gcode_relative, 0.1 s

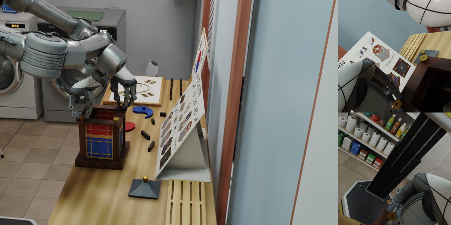R 459 -45 195, 0 -1 -100, -100 10 0, 13, tips 16 35 134, 26 64 136, 7 64 136, -11 44 71. L 578 75 197, 0 0 -100, -87 49 0, 14, tips 16 -35 134, 26 -65 135, 7 -65 135, -11 -43 71. Base. Camera 848 -1397 842, -6 91 -41, 100 9 4

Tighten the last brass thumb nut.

T1 G91 G1 X0.0 Y0.0 Z0.0 A0.1 B0.1 C-8.6 S0.0
T1 M100 (thumb) 0.6 7.5 -2.8
T1 M100 (index) -0.8 -4.1 -1.2
T1 M100 (middle) 0.0 -3.4 -1.9
T1 M100 (ring) 0.0 -0.3 -1.3
T2 G91 G1 X0.2 Y-0.1 Z-0.6 A0.1 B0.0 C-9.0 S9.1
T2 M100 (thumb) 0.1 -1.8 -0.4
